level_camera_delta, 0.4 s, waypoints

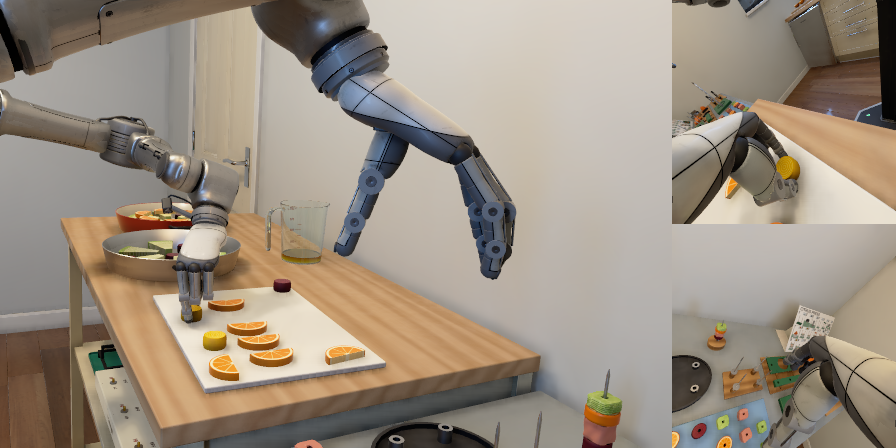R 76 113 505, 0 100 0, 96 0 -27, 104, tips 9 -10 133, 25 112 135, 7 113 135, -11 113 131. L -226 357 1003, 0 100 0, -3 0 100, 18, tips 15 -27 134, 16 -74 136, 7 -47 80, -11 -43 71. Base. Camera 385, 1 19 98, 100 -7 0

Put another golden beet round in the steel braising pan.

R500500500 L499465504500500500485t501489497i501512497m500500497r500500497 B500500500
